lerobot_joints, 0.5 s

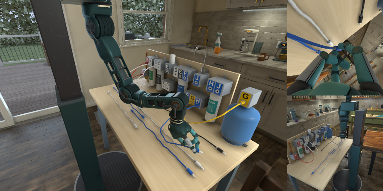R joints 66 22 83 -1 -105 -8, 297 -468 66, 32 -55 -77, 41 -65 64, 22, tips 0 29 107, 15 9 154, -9 5 151. Torso joints 701. Base. Camera -134 -735 579, 47 75 -46, 85 -53 0
{"j1.pos": 66.2, "j2.pos": 22.2, "j3.pos": 83.3, "j4.pos": -0.9, "j5.pos": -105.5, "j6.pos": -7.7, "grip.pos": 15, "thumb_x.pos": 0.0, "thumb_y.pos": 29.3, "thumb_z.pos": 106.7, "index_x.pos": 15.3, "index_y.pos": 8.8, "index_z.pos": 153.8, "middle_x.pos": -8.9, "middle_y.pos": 5.1, "middle_z.pos": 150.8, "t1.pos": 700.8, "forward.pos": 0.0, "left.pos": 0.0, "turn_left.pos": 0.0}

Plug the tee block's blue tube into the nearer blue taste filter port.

{"j1.pos": 66.1, "j2.pos": 22.4, "j3.pos": 83.8, "j4.pos": -0.9, "j5.pos": -106.3, "j6.pos": -7.6, "grip.pos": 4, "thumb_x.pos": 0.0, "thumb_y.pos": 29.2, "thumb_z.pos": 106.8, "index_x.pos": -5.4, "index_y.pos": -3.4, "index_z.pos": 141.2, "middle_x.pos": 9.9, "middle_y.pos": -5.7, "middle_z.pos": 137.0, "t1.pos": 746.4, "forward.pos": -0.1, "left.pos": 0.0, "turn_left.pos": 0.0}
